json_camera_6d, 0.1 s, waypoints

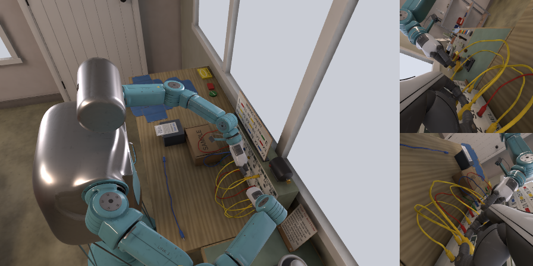R 216 277 961, 26 59 76, -31 -70 64, 1, tips 17 35 106, 19 58 108, 7 45 62. L 185 159 1085, 31 65 70, -27 -64 72, 1, tips 16 -35 105, 19 -58 107, 6 -45 62. Base. Camera 1800, 3 -68 -73
{"right": {"position": [0.216, 0.277, 0.961], "rotation": [-0.913, 0.408, 0.003, -0.310, -0.699, 0.645], "gripper": 0.001, "thumb": [0.017, 0.035, 0.106], "index": [0.019, 0.058, 0.108], "middle": [0.007, 0.045, 0.062]}, "left": {"position": [0.185, 0.159, 1.085], "rotation": [-0.912, 0.410, 0.030, -0.266, -0.645, 0.717], "gripper": 0.001, "thumb": [0.016, -0.035, 0.105], "index": [0.019, -0.058, 0.107], "middle": [0.006, -0.045, 0.062]}, "base": [0.000, 0.000, 0.000]}

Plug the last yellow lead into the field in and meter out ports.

{"right": {"position": [0.215, 0.281, 0.965], "rotation": [-0.914, 0.406, 0.008, -0.305, -0.698, 0.648], "gripper": 0.001, "thumb": [0.018, 0.040, 0.103], "index": [0.019, 0.053, 0.106], "middle": [0.007, 0.045, 0.063]}, "left": {"position": [0.195, 0.162, 1.092], "rotation": [-0.908, 0.418, 0.025, -0.277, -0.644, 0.714], "gripper": 0.000, "thumb": [0.016, -0.037, 0.104], "index": [0.019, -0.054, 0.105], "middle": [0.006, -0.045, 0.063]}, "base": [-0.001, 0.000, 0.000]}
